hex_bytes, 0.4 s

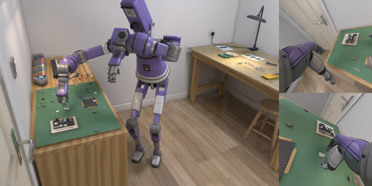R -461 724 1264, 0 100 1, -2 1 -100, 12, tips 18 28 106, 18 66 108, 6 43 74, -10 40 66. L -143 515 1218, 0 100 0, 32 0 95, 96, tips 15 12 123, 21 -106 124, 4 -106 125, -13 -107 122. Base. Camera 766, 0 46 89, 100 0 0

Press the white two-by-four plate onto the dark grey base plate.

72683B88B7F3808701DF1800800800800800800800800800800800800800800800800800800000800800800800800800800800800800800800800800800
